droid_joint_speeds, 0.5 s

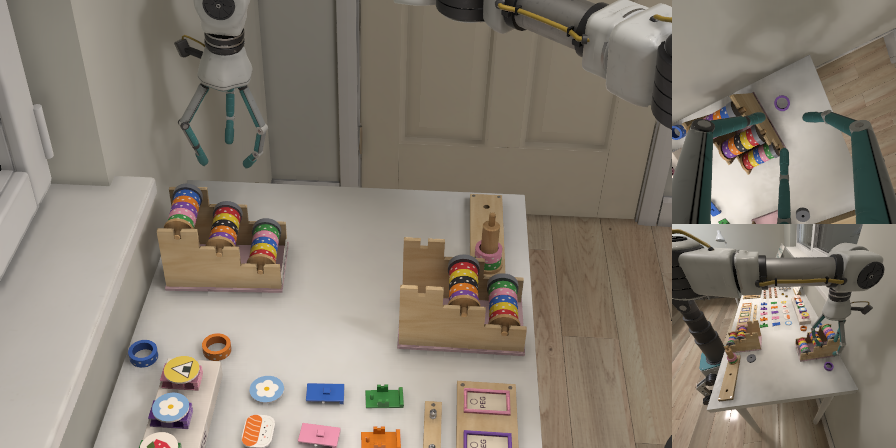R joints 89 65 -86 50 -92 83 -35, 603 -617 156, 7 -4 -100, -94 -34 -6, 65, tips 0 -39 199, 34 20 199, -34 20 199. Torso joints 325. Base. Camera 611 735 1115, -10 -76 -64, -99 15 -2

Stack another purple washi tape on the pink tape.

[-0.33, -0.28, 0.04, -0.51, 0.14, -0.30, -0.26, 0.62, 0.000, 0.000, 0.000, 0.000, 0.000, 0.000, 0.000, 0.000, 0.000, 0.000, 0.000, -0.001, 0.000]
